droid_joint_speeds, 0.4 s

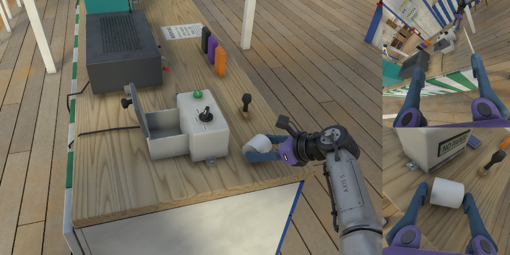R joints 9 59 6 67 -76 63 -67, 529 -591 37, 69 44 -58, 53 -85 0, 76. L joints 48 -1 3 113 68 -110 137, 481 86 334, 23 -89 -39, -93 -9 -34, 100. Torso joints 292. Camera -5 -265 623, 73 -19 -65, -25 -97 0

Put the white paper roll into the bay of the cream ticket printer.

[0.06, -0.02, -0.05, -0.03, -0.02, -0.01, 0.00, 0.24, 0.00, 0.00, 0.00, 0.00, 0.00, 0.00, 0.00, 0.00, 0.000]
